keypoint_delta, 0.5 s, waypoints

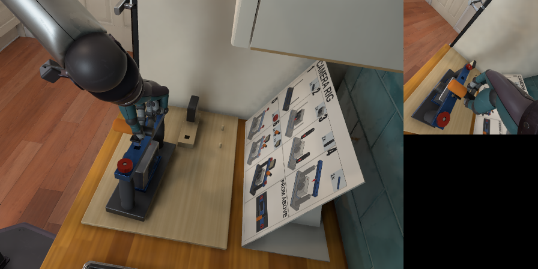R -71 434 477, 15 99 -3, 23 0 97, 13, tips 15 32 125, 23 60 126, 6 60 125, -10 43 56, -22 41 51. Camera 643, 7 68 73, 99 -10 0

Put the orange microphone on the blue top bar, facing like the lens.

R503508498495501519489501493t502523491i498487495m499491496r500500500l501499501
